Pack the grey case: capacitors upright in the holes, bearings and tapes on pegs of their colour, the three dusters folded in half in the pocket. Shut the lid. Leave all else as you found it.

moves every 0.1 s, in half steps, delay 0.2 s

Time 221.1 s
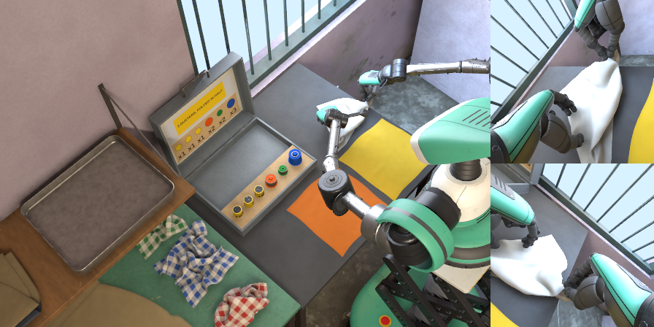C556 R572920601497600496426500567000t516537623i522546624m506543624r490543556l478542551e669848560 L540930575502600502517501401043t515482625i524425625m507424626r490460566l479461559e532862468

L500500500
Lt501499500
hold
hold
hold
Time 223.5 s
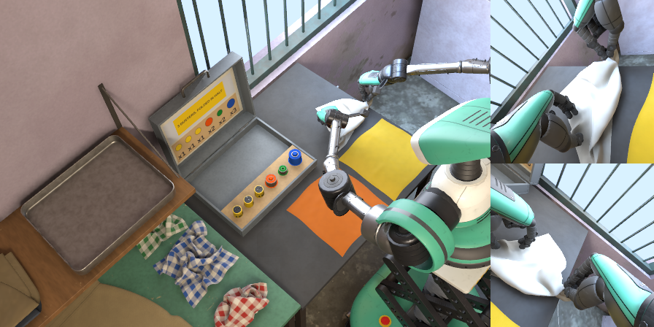C556 R572920601497600496426500567000t516537623i522546624m506543624r490543556l478542551e669848560 L540930575502600502517501401033t514481625i524434625m507433626r490460566l479461559e533862468

L500504500i500505500m500506499
Li500505500m500505500
Li500505500m500504500
Li500505500m500505500
Li500505500m500505500
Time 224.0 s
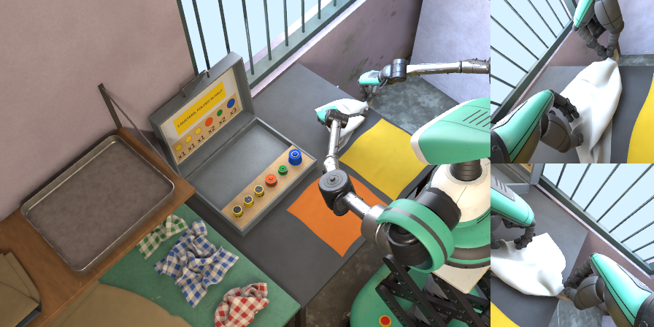C556 R572920601497600496426500567000t516537623i522546624m506543624r490543556l478542551e669848560 L540930575502600501517501401025t514481625i524442625m507442625r490460566l479461559e533862468

Li500506500m500505500
Li500506500m500505500
Li499506499m500505500
Li499505499m500505500
Lt501489499m499502499
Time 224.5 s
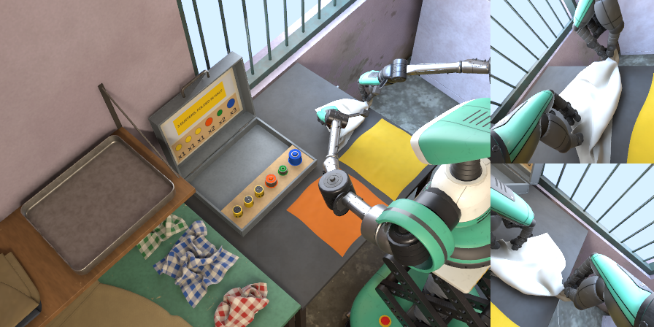C556 R572920601497600496426500567000t516537623i522546624m506543624r490543556l478542551e669848560 L540930575502600501517501401017t514481625i524450626m507449625r490460566l479461559e533862468

Lt502478495i498507497m499507496r500500498l500499498
Lt503467491i496511495m498511493r500500497l501500497
Lt503469489i496511494m498512493l501499497
Lm498510495r500500497l501499498
Lr500500497l501500498
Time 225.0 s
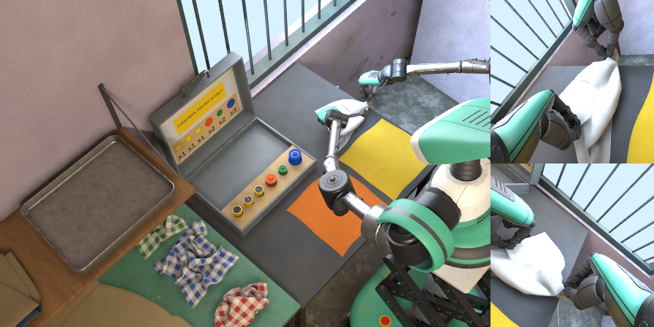C556 R572920601497600496426500567000t516537623i522546624m506543624r490543556l478542551e669848560 L540931575502600502517501401000t515469623i521456623m507456622r490460563l479461557e533863468

L500502500m498509496l500500498
Lt502474491r500500497l500500498
Lt502474490l500500498
Lr500499497l500499498
R499498502 L500498500t502474490i496511495l500499498
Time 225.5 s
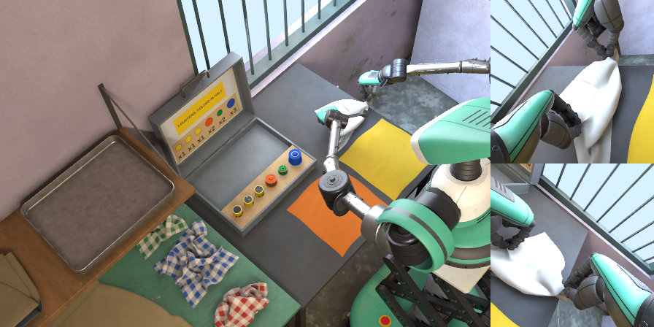C556 R572920601497600496426500567000t516537623i522546624m506543624r490543556l478542551e669848560 L540931575502600502517501401000t516467623i523455624m506458623r490460559l479460553e533863468

R496492502 L500490500
R495486504 L499484497r499499499l500499499
R493484503500498500500 L499478497l500499499
R493484503 L498476496500498500500t502474489i497512494
R493484500500498500500 L496476495500494500500r500499499
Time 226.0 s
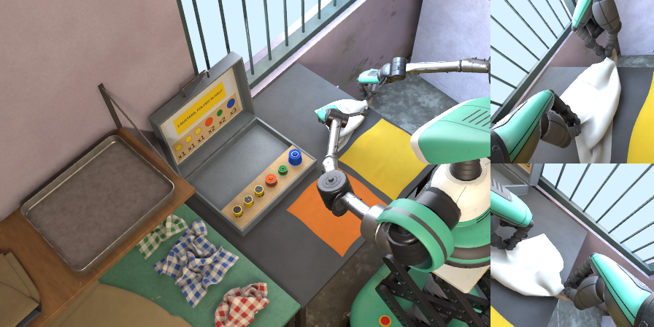C556 R571918602497600496426501567000t516537623i522546624m506543624r490543556l478542551e669847561 L540928574502600502517501401000t516467624i522455624m506458623r490459557l478458551e531862467

R493482500500498500500 L493476496500490500500
R492480502 L493476493498488499500r500499499
R492480502500498500500 L489476491499488497500r500499499
R493480500 L489474491499488497500
R493478500500498500500 L488474493498488499500
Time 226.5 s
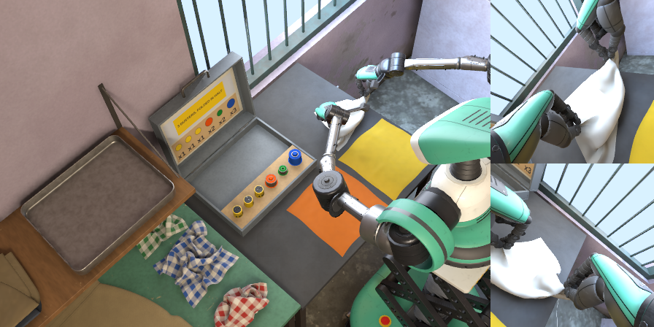C556 R569913603497600496425501566000t516537623i522546624m506543624r490543556l478542551e667846561 L538921573503600502526501403000t516467623i522455624m506458623r490458556l478458551e528860465

R493478500500498500500 L486472492498486499500
R494478501500498500500 L487472490499486497500
R496476500 L489472491501486498500
R494476499 L488472493500486500500
R494476499500498500500 L491470495498488499500e491480499
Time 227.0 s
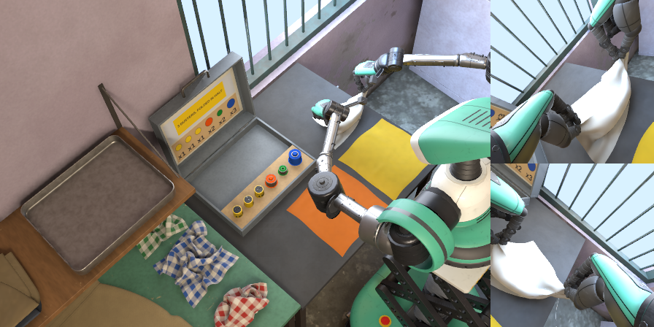C556 R568907603497600496424501564000t516537623i522546624m506543624r490543556l478542551e667845561 L535914570504600502538500407000t516467623i522455624m506458623r490457556l478458551e524857463

R496476500 L493468496498492499500
R496476500 L493470496500494500500
R496476500 L491470495500494500500
R494476499 L493470496500492500500
R494476499500498500500 L493468496500492500500
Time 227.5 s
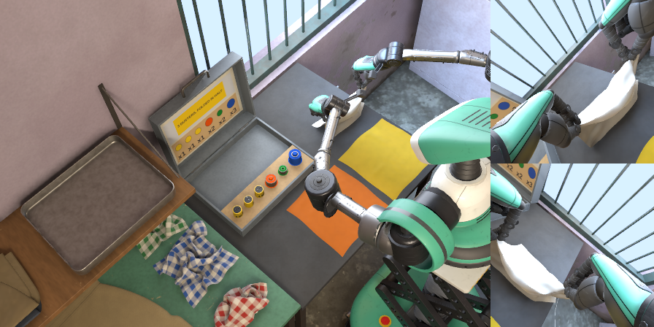C556 R566901603497600496423500564000t516537623i522546624m506543624r490543556l478542551e666844562 L532906569504600502545500411000t516467623i522455624m506458623r490457556l478458551e522853463

R496476500 L495468497500494500500
R496476500 L495470497500494500500
R497478498 L495472497500494500500
R497478498 L495470497500494500500
R497478498500498500500 L495472497498494499500
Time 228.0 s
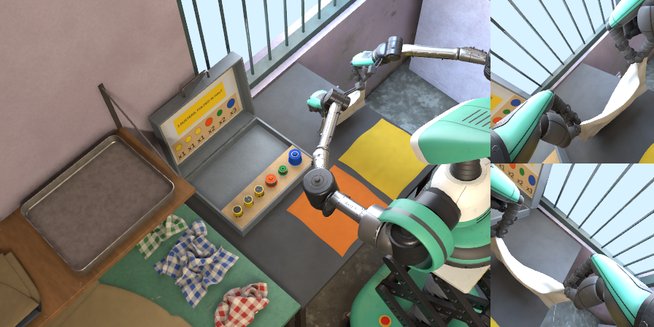C556 R565895602497600496422501563000t516537623i522546624m506543624r490543556l478542551e666842562 L531898569504600503551500414000t516467623i522455624m506458623r490457556l478458551e520850463

R497478498 L495474497500494500500
R497480498 L497474498500494500500
R497482498 L497474498500496500500
R498482499 L498476499499496502500
R498482499 L498478499500496500500
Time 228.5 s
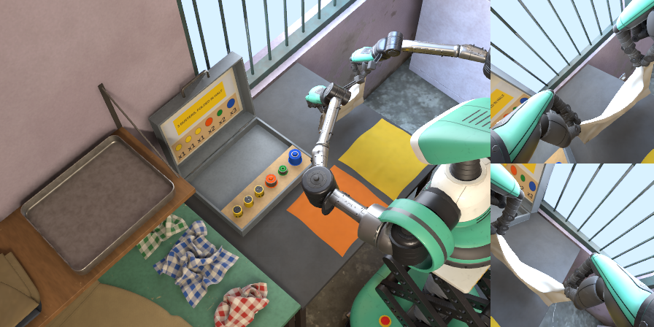C556 R564889602497600496422500562000t516537623i522546624m506543624r490543556l478542551e665841562 L529891568504600503555500417000t516466623i522455624m506458623r490457556l478458551e520847463

R499484497 L498480499500496500500e499484502
R499488497500498500500 L498486499500496500500
hold
L500498500
hold
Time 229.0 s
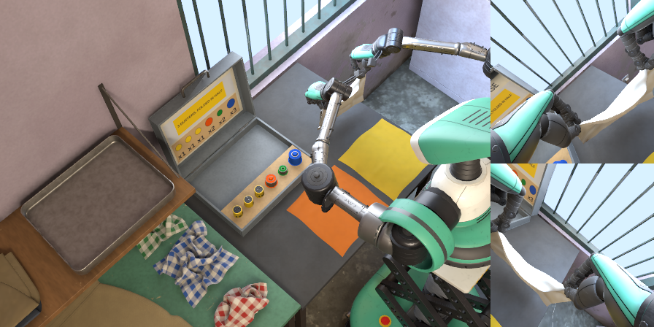C556 R564886602497600496421501562000t516537623i522546624m506543624r490543556l478542551e665840562 L529887568504600503558500419000t516466623i522455624m506458623r490457556l478458551e520844463

hold
hold
hold
hold
hold
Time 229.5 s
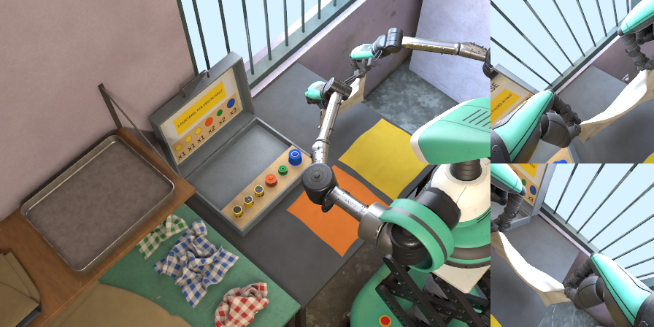C556 R564886602497600496421501562000t516537623i522546624m506543624r490543556l478542551e665840562 L529887568504600503558500419000t516466623i522455624m506458623r490457556l478458551e520844463

hold
hold
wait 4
R497498501 L498498499
R489492503503500502500 L488492500502500501500
R478484505504500505500 L476484504502500504500
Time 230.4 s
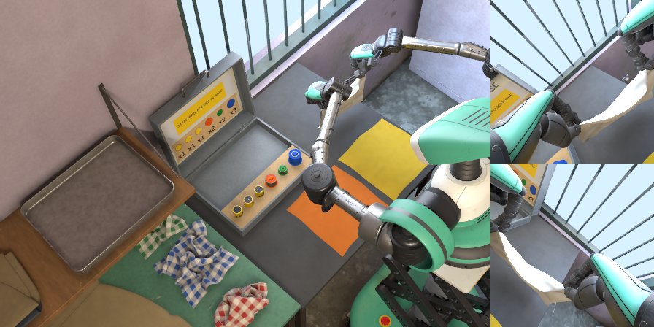C556 R564886602497600496421501562000t516537623i522546624m506543624r490543556l478542551e665840562 L529887568504600503558500419000t516466623i522455624m506458623r490457556l478458551e520844463

R470480507504500505500 L466480505504498505500
R465478507506500506500 L462478505506498506500
R463476508506498506500 L459476505507498507500
R461474509507498507500 L459474505507500507500
R463474510507500507500 L459474505506500506500
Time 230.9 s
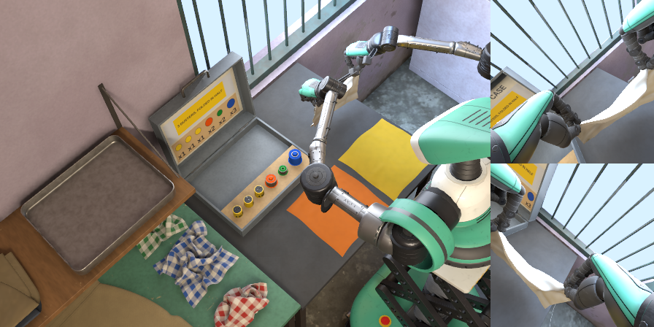C556 R556882604493600499421495562000t516537623i522546624m506543624r490543556l478542551e659840563 L521883569500600506559505419000t516466623i522455624m506458623r490457556l478458551e518843462

R465476507506500506500 L462476505506498506500
R470478507507500504500 L466480505506498506500
R474482508505498503500 L472482504505498503500
R483490504502498504500 L483488501503500502500
hold
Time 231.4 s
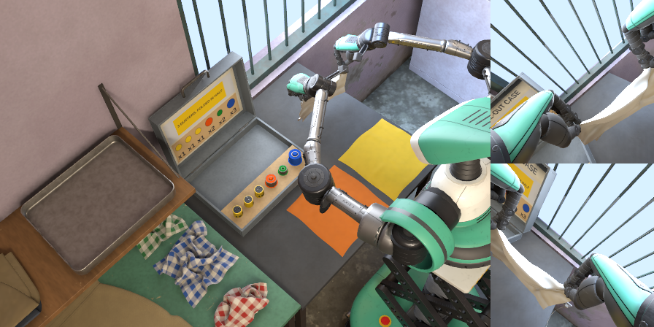C556 R547876606489599505421488560000t516537623i522546624m506543624r490543556l478542551e652839564 L511877571495599512559513420000t516466623i522455624m506458623r490457556l478458551e517841461

hold
hold
hold
hold
hold
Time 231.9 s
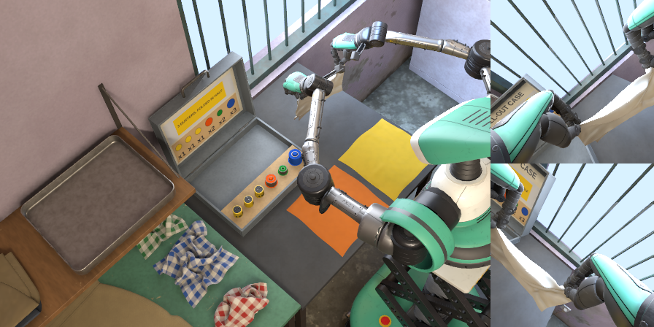C556 R546875607487599505421487560000t516537623i522546624m506543624r490543556l478542551e652839564 L509876571494599513559514420000t516466623i522455624m506458623r490457556l478458551e517841460

hold
B500502500
B502512499
B504527499
B506541498
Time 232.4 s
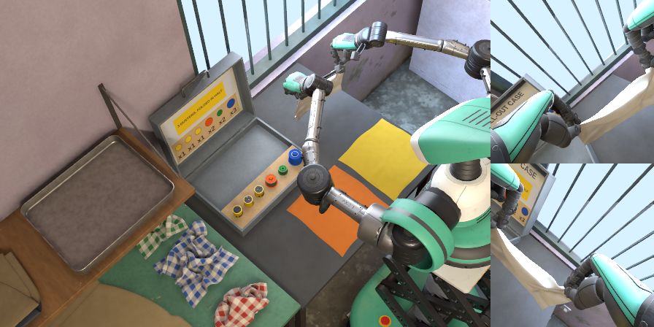C556 R545875606487599505421487560000t516537623i522546624m506543624r490543556l478542551e650839563 L509876571494599513559514420000t516466623i522455624m506458623r490457556l478458551e515841459

B507549498
B508549498
B507541498
B504528498
hold
